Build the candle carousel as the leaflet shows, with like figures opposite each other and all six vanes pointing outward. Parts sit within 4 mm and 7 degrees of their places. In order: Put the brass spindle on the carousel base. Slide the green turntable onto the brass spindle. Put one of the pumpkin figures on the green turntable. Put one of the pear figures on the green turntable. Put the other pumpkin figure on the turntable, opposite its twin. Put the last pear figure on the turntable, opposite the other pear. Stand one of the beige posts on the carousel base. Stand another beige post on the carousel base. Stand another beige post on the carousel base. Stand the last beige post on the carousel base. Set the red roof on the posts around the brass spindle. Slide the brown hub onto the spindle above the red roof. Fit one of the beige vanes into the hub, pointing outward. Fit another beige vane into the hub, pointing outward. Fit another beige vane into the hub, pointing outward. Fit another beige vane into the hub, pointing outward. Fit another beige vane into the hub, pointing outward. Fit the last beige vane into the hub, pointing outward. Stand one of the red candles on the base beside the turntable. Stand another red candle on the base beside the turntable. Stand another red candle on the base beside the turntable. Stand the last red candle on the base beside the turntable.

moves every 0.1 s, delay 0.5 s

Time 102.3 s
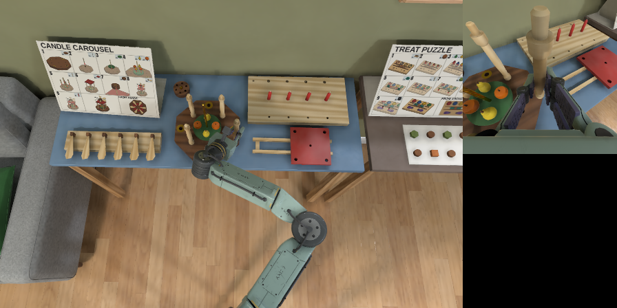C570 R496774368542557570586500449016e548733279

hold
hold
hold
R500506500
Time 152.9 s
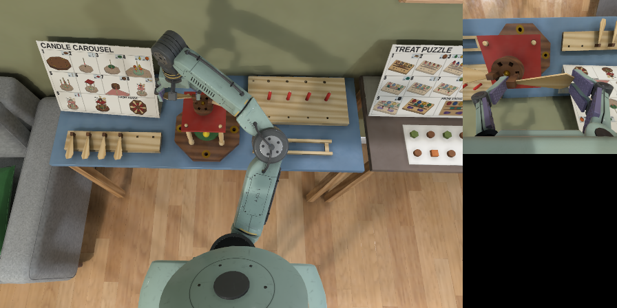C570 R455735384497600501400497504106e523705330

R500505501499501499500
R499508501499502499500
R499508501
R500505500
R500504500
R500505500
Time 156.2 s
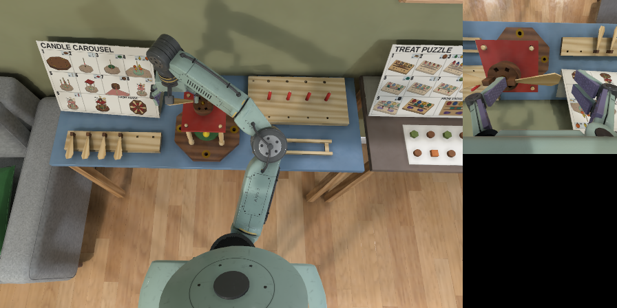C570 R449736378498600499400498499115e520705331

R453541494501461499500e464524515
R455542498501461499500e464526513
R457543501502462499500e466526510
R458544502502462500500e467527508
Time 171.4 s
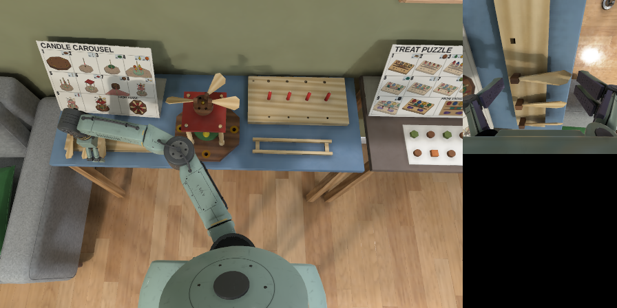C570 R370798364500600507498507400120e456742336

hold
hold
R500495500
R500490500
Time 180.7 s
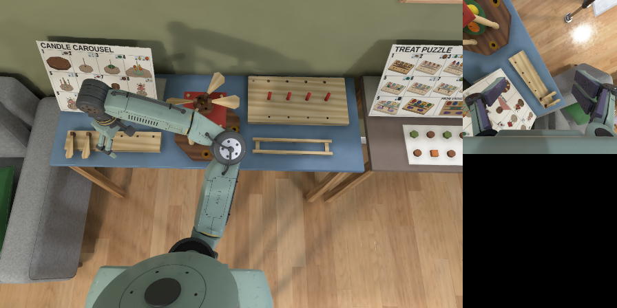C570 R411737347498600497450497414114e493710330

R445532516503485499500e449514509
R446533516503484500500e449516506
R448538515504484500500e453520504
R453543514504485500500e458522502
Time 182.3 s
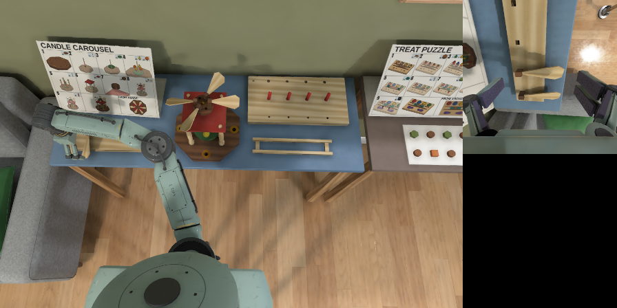C570 R354788363501600507499507400120e441734337

hold
hold
R501500500
hold
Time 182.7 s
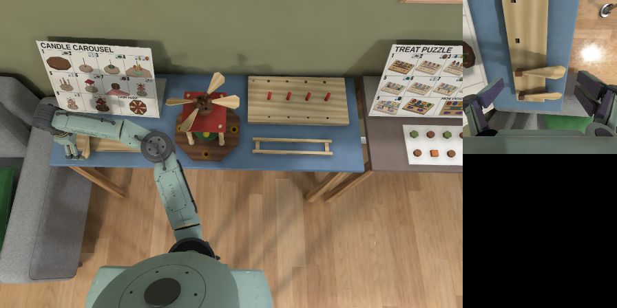C570 R354788363500600507499507400120e441735337

R501500500
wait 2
R500506500
R499512500
R499518501
R499520501
R500519501
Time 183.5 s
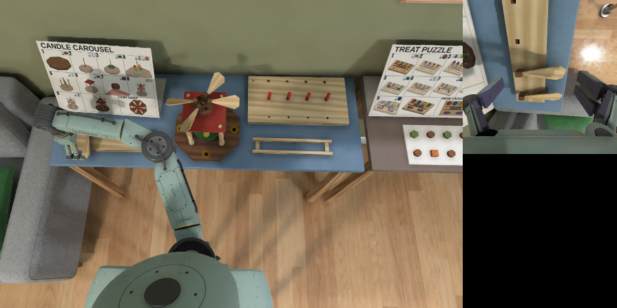C570 R354788363500600507499507400120e441735337

R500514501
R500509501
R500505501500500501477
hold
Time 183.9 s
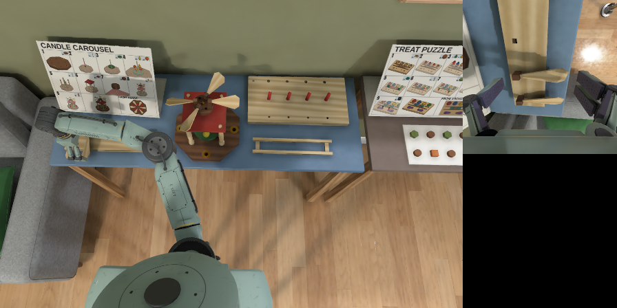C570 R354795364501600507499507400120e441738338

hold
R500499499
Re499497500
hold
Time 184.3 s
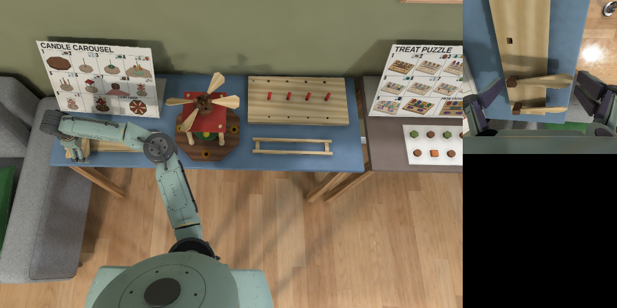C570 R354799364500600507499507400118e441741338

hold
R500495500
R500491500
R500484500
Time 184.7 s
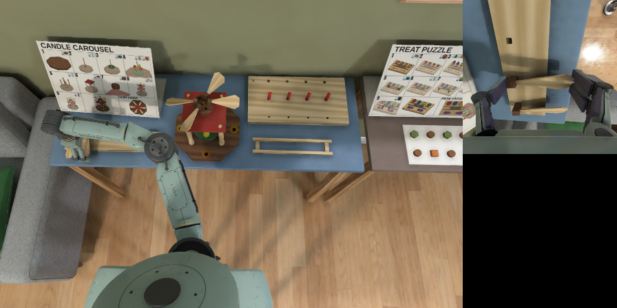C570 R354799364500600507499507400106e442741338

R501479500
R505469500e502482498
R510459499499499499500e507477497
R519450498499497500500e515474499
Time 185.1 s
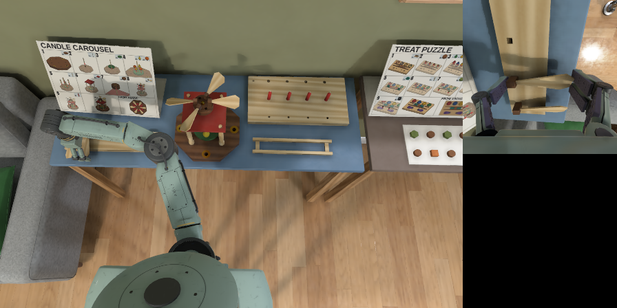C570 R354798364500600507499507400106e442740338

R527444498499496500500e523472499
R536442498499495500500e530472499
R540443497499493499500e532474498
R545447497498492499500e536476497
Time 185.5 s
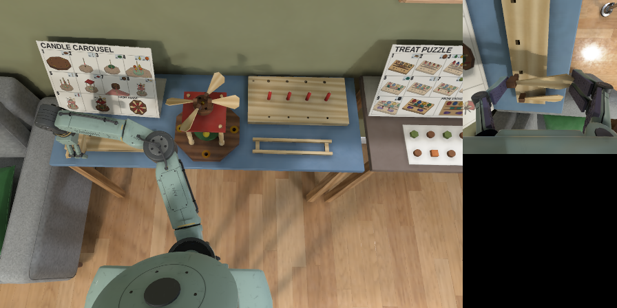C570 R356785364500600507499507400106e443733337

R550450497498492500500e540478496
R555456497498492500500e545482495
R558463496498492499500e546487494
R562468496498492499500e549490492
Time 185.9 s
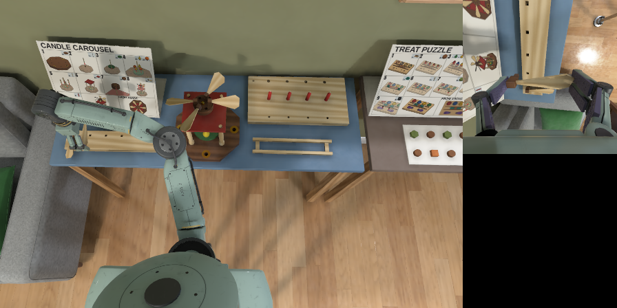C570 R369762363498600506507506400106e455722337

R564473496498492499500e550494490
R566477496498491499500e551498488
R566481496498491499500e549501487
R566485496497492499500e548501483
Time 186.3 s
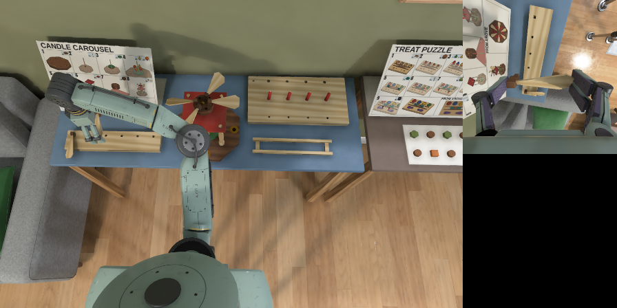C570 R391743362497600504519505402106e474714335

R568486496497492500500e550496476
R567489497498492500500e548491470
R569490498498492499500e547489465
R569494499498493499500e543491463
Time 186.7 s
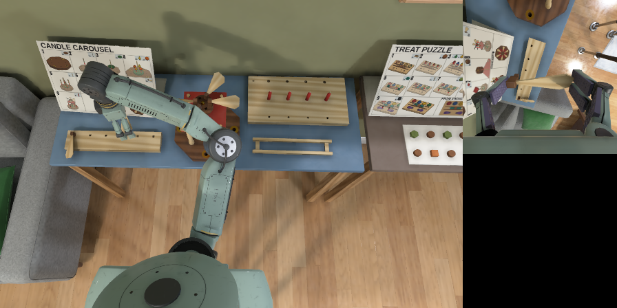C570 R418733361497600502531503405106e495712331

R569497502498493499500e538493463
R565503505499494499500e533499467
R559508509499496499500e527504474
R544515514e518509486
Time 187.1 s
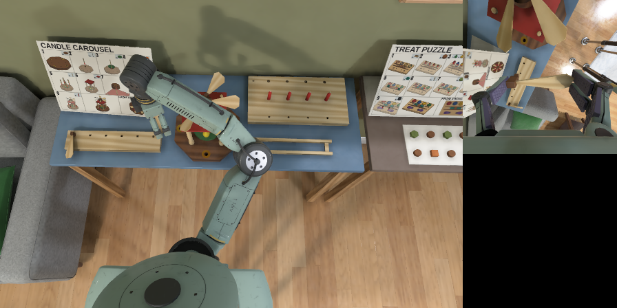C570 R446727360497600500542501409106e516710320

R529520516500499500500e511512497
R515519515
R505513510
R501507505
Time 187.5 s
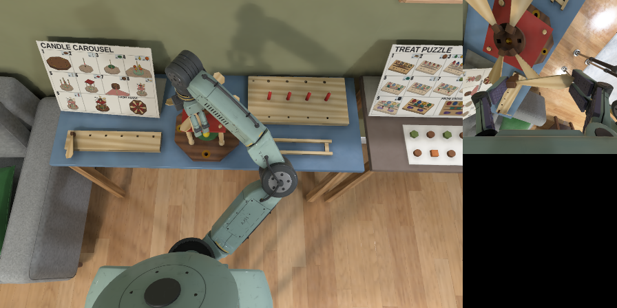C570 R473728362498600498549499413106e530709306

R500503503
R500501501
hold
hold
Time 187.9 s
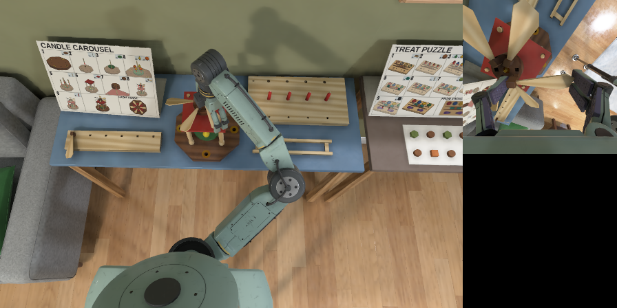C570 R481735368498600497550499413106e534714306

hold
R500503500501499499500
R499507499501499498500
R499507499501500498500
R500505500
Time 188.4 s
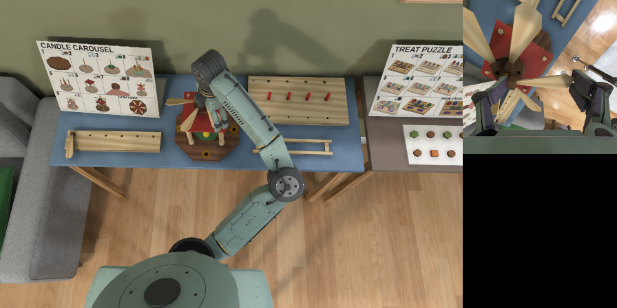C570 R481736368498600498550499413106e534714306

R501504500
R501505500
R500506500
R500505500
R500503500
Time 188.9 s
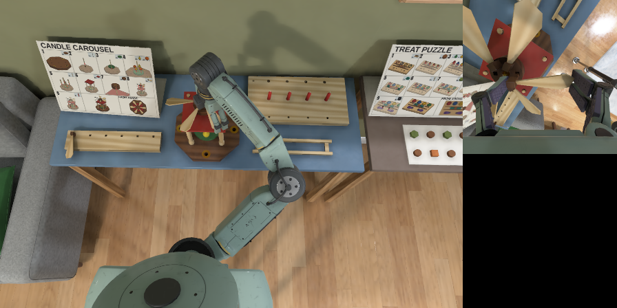C570 R481738368500600499550499414106e534715306

hold
hold
hold
R500503500
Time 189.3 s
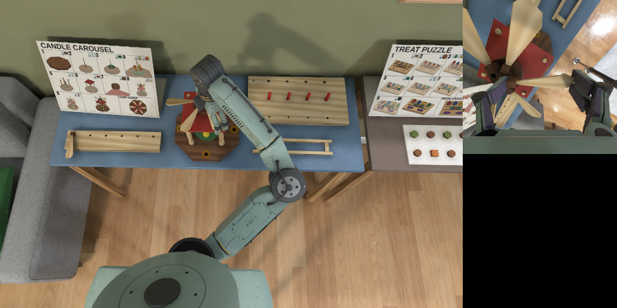C570 R481740368500600499550499414106e535716306

R500506500
R500506500e501500498
R500504500500500500514
R500502500500500500508
hold
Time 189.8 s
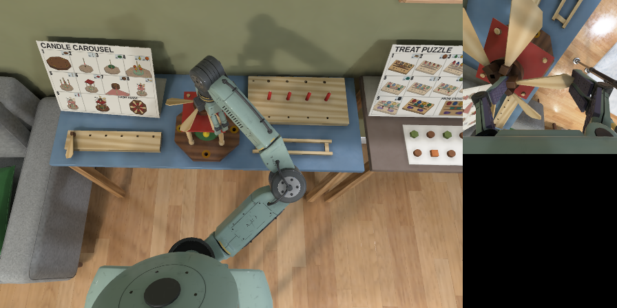C570 R481741368500600499550499414106e535717306

R500500500
hold
hold
R500494500
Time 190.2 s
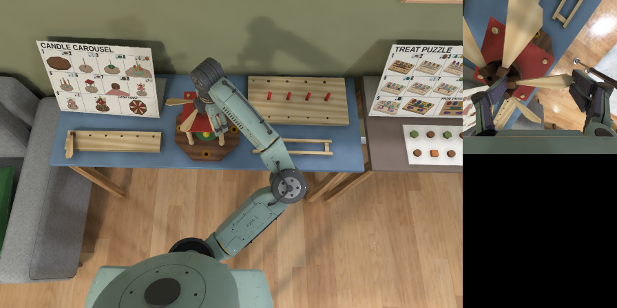C570 R481743368500600499550499414111e536717306

R499488500
R496483500
R492483500
R479487500e487489508
R464492500e481488513
R447496499e473487519
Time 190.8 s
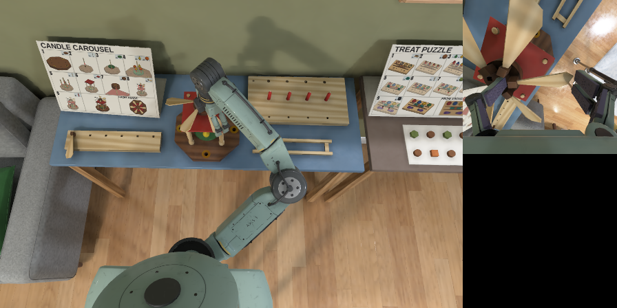C570 R481742368500600499550499414114e535716306

R437498499500502500506e467488523
R432500499500504500500e462488525
R431503499501506501500e461490523
R428508498502508501500e458492522
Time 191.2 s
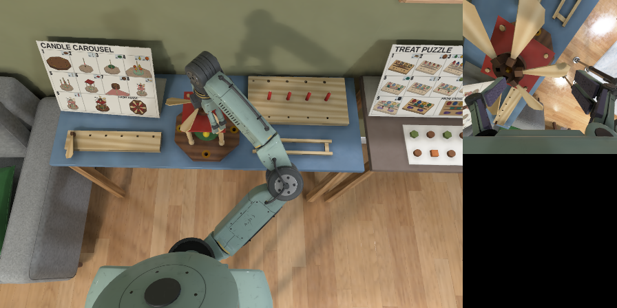C570 R475736368500600499550499414114e529712309

R429513498502510501500
R432518499502510501500e457510527
R433523500502510502500e456513526
R435528500502511501500e455510520
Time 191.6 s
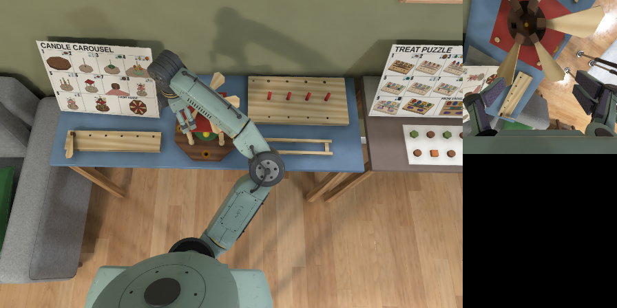C570 R449735367501600499547499412120e514706319

R436531499502511501500e454509516
R437534499502510501500e453511514
R440536500502510501500e453512511
R440537500502511501500e451514508
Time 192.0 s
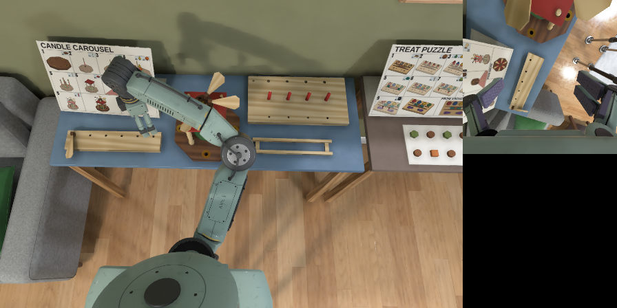C570 R419741366500600501534501406120e494708329

R439538500502511501500e448517506
R439538500502510501500e446520503
R440538500502509501500e445522499
R441538500502506501500e444524495
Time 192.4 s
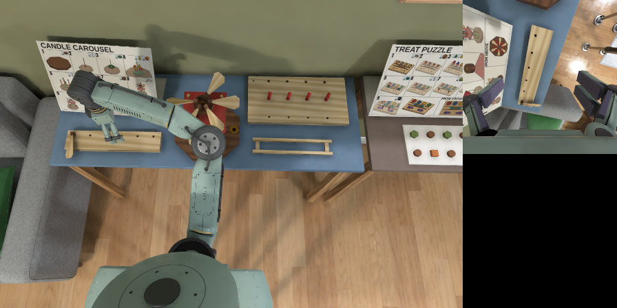C570 R392754365500600503520503402120e473712335

R442538500502504501500e443525490
R449534501e448524487
R458529501e456522485
R471520501
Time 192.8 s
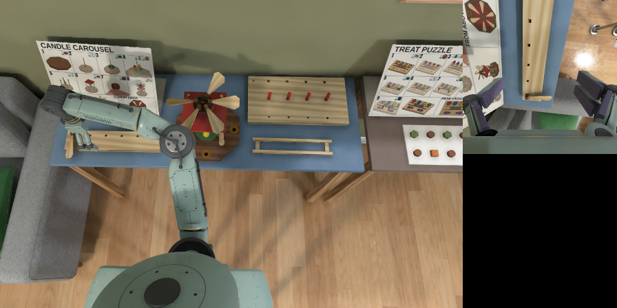C570 R367769364501600505504505400120e450720335

R484512501
R493505502
hold
hold
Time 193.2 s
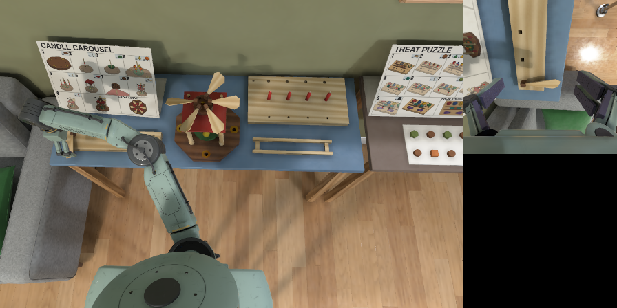C570 R344784363501600506499506400120e427730329

R500501500
hold
hold
R500506501
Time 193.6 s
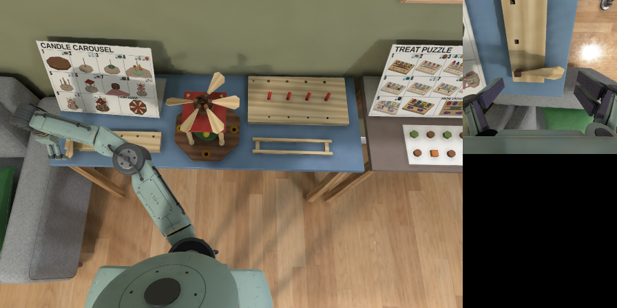C570 R338788363500600506499506400120e422733327

R500512501
R500518502
R500519502
R500518502
R500515501
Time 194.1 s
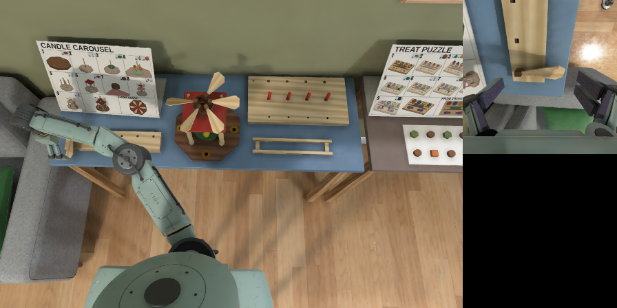C570 R338788363500600507499507400120e422733327

R500510501
R500505500500501500477
hold
R500500500500500500500
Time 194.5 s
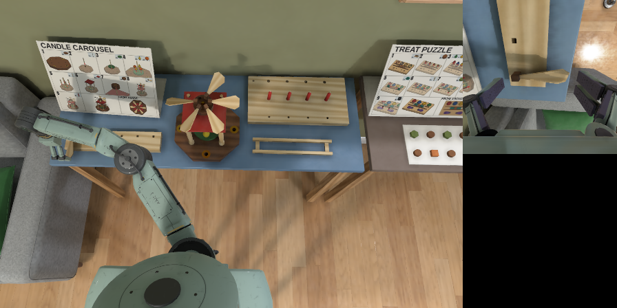C570 R338796364500600506499506400120e422737328

R500499500
hold
hold
R500495500
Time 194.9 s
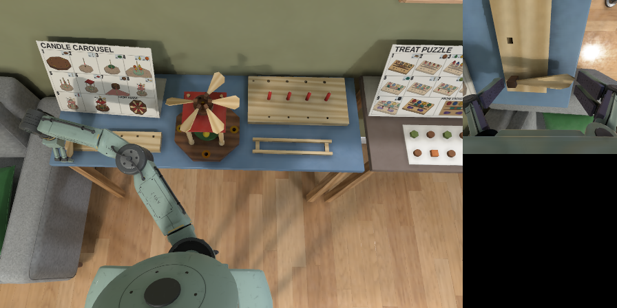C570 R338799364500600507498507400118e422739329

R500490500
R501484501e500489498
R504481502
R514475507500502500500
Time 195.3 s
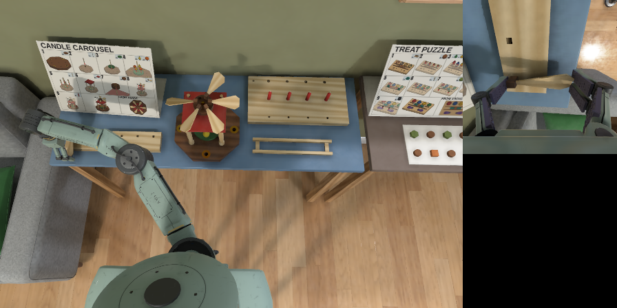C570 R338799364500600506499506400106e422739329

R527471512500506500500
R540465519499514500500
R547462521498522500500e535476510
R550462523498530500500e535475507
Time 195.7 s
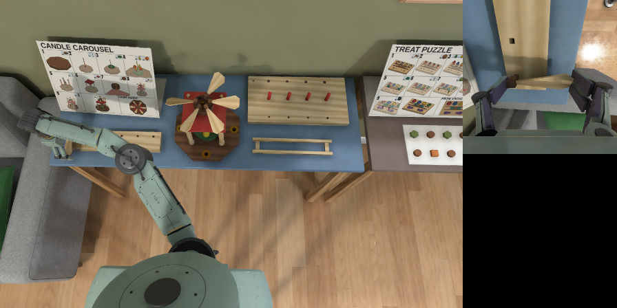C570 R338795365500600507499507400106e423735328

R550464522499536500500e533478505
R552465523499541500500e532481504
R552467522498541500500e531482501
R553469522498541500500e531482499
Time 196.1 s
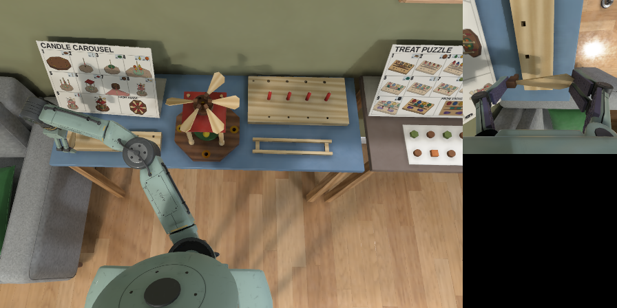C570 R351782371500600506485506401106e436727333

R554470522499542501500e531482499
R555470521499542501500e531484497
R555471521499542501500e529485496
R556472521499543501500e527486495
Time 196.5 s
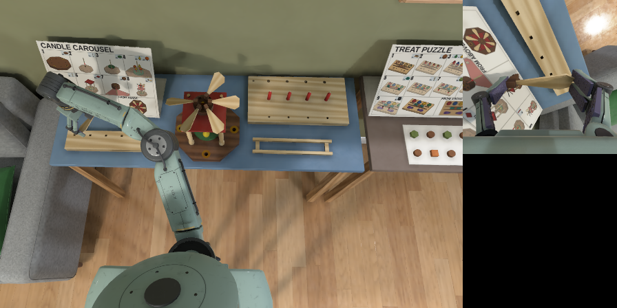C570 R372767380502600504437504423106e450718335

R557473521500543501500e526487494
R557475519500541501500e525488493
R558476517500541501500e527490493
R559479513501541501500e532494494
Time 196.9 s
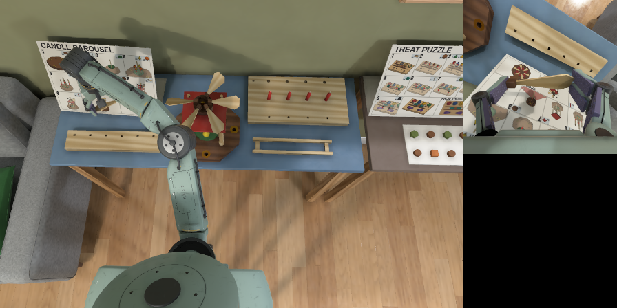C570 R394754390502600501404502473106e463711334

R562482508501540501500
R565487503500535501500e542498490
R565490497500529500500e545498487
R558496492500519500500e544499485
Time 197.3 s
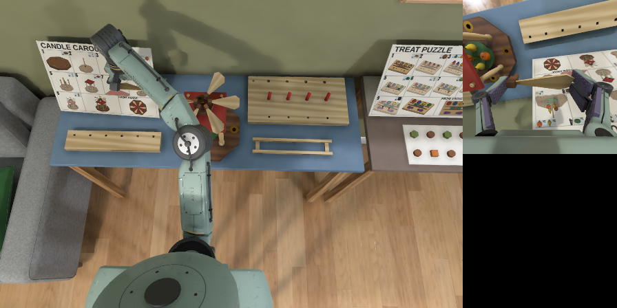C570 R418743399500600500406500534106e475706331

R548499489500511500500e540504487
R532501491500505500500e528507492
R519502494
R508501496
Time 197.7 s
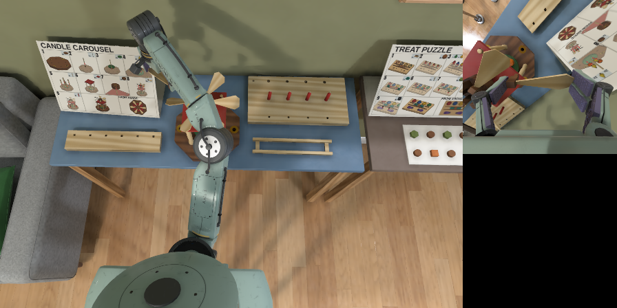C570 R444736402498600502437497578106e492704327

hold
R500500500
hold
hold
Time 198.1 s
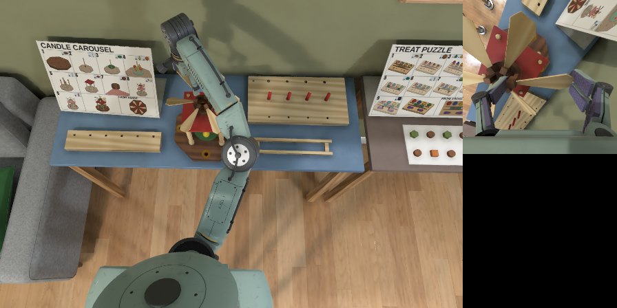C570 R462735398498600503450497587106e506706323

hold
R500506500
R501510500501500501500
R501510501
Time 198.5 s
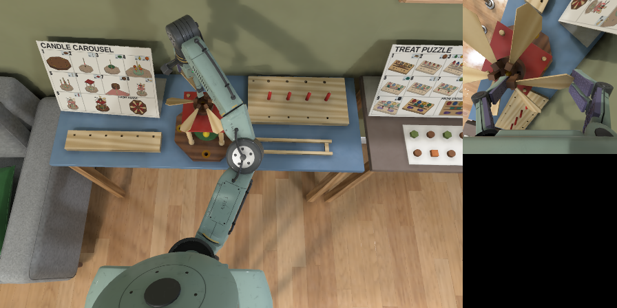C570 R463735398498600502450497586106e506706323

R501507500
R499506500
R500506500
hold
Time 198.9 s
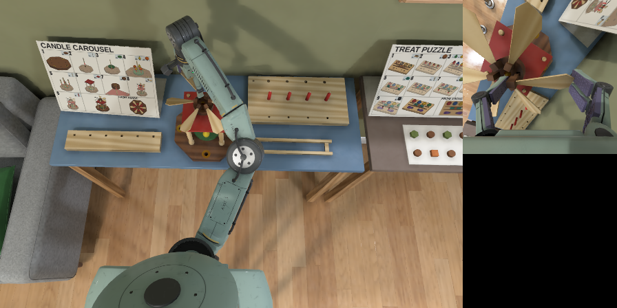C570 R463737398498600503450496586106e508707323

hold
hold
R499503500
R500505500
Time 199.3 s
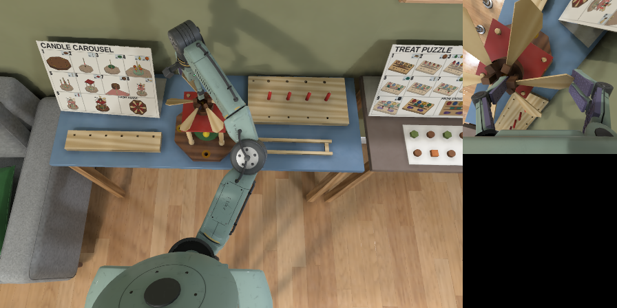C570 R464740398497600503450496586106e509708323

R500506500
R500504500500500500514
R500502500500500500508
hold
hold
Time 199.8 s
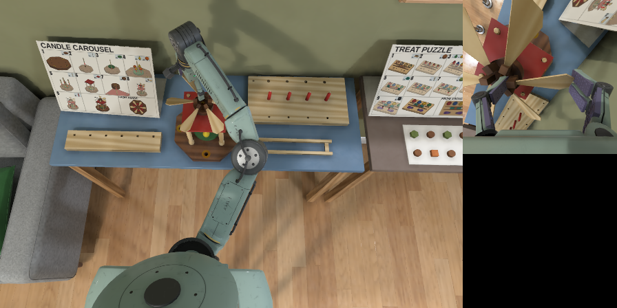C570 R463741398497600503450496586106e510709323

hold
hold
R500495500
R501488500
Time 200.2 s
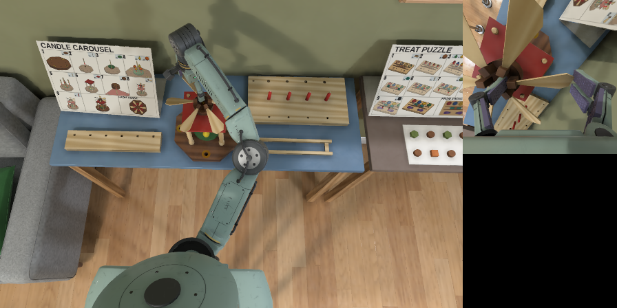C570 R463743398497600503450496586114e510709323

R503483500
R508483500e496491497
R521486501501497499500e503492493
R536490502502493498500e511496491
R550493503503484495500e518499488
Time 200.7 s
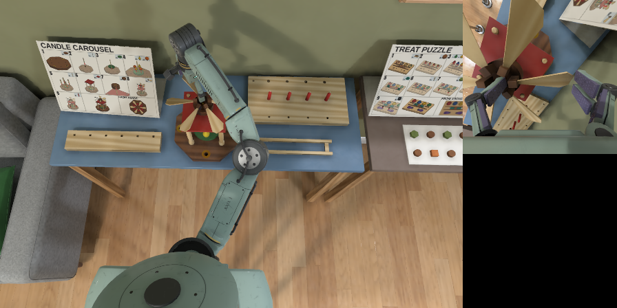C570 R464741398497600503450496586114e510709323

R558495504505475492460e522499485
R556498504506468489460e523500483
R552502503505464486460e523501482
R550504503504461484460e524502481
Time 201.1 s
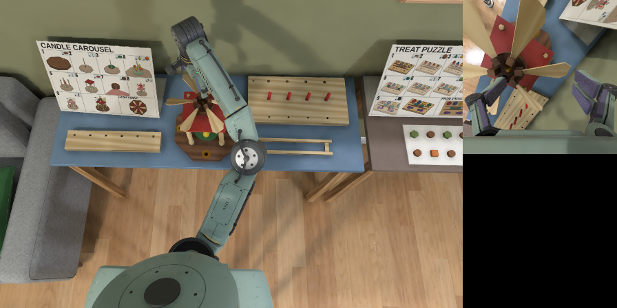C570 R470735398498600504447496585114e511706320

R548506502503460483460e524503481
R549509502502460481460e527513482
R548511502500460480460e527517482
R548512502498461478461
